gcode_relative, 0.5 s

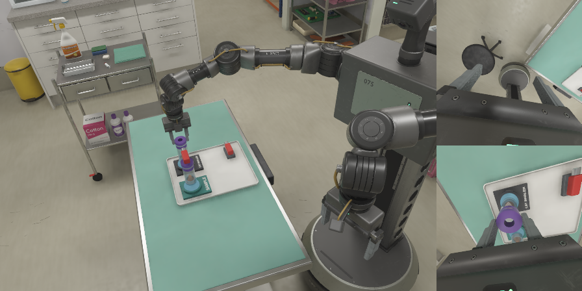R 557 -619 170, 1 0 -100, -93 36 -1, 51. L 586 232 437, 0 0 -100, 0 -100 0, 110. Base. Camera 1049 476 1154, -40 -64 -66, -80 59 -9

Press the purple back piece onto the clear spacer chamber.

T1 G91 G1 X-0.1 Y0.1 Z4.7 A0.0 B0.0 C0.0 S40.7
T2 G91 G1 X3.7 Y-3.7 Z0.5 A0.2 B0.2 C0.0 S110.0
